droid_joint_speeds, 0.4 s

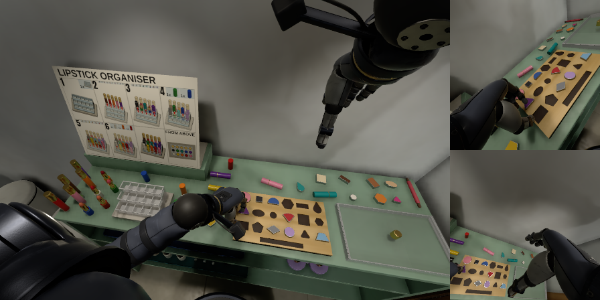R joints 147 19 -114 116 100 -67 91, 441 -12 415, 0 0 -100, 100 0 0, 96, tips 15 -12 123, 21 106 124, 4 106 125, -13 107 122, -28 104 102. L joints -10 26 -27 135 7 -71 35, 372 103 57, 5 -22 -97, -99 15 -8, 15, tips 15 -26 124, 16 -68 125, 6 -44 73, -10 -41 62, -22 -40 56. Torso joints 753. Base. Camera 121 33 642, 60 27 -75, 41 -91 0

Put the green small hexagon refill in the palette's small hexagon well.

[0.00, 0.00, 0.00, 0.00, 0.00, 0.00, 0.00, 0.00, 0.000, 0.000, 0.000, 0.000, 0.000, 0.000, 0.000, 0.000, 0.000, 0.000, 0.000, 0.000, 0.000, 0.000, 0.000, -0.17, 0.13, 0.15, 0.08, 0.01, 0.12, 0.04, 0.84, 0.000, 0.000, 0.000, -0.003, -0.001, 0.000, 0.000, 0.000, 0.000, 0.000, 0.000, 0.006, 0.001, 0.000, 0.004, 0.000, 0.000, 0.000, 0.000]
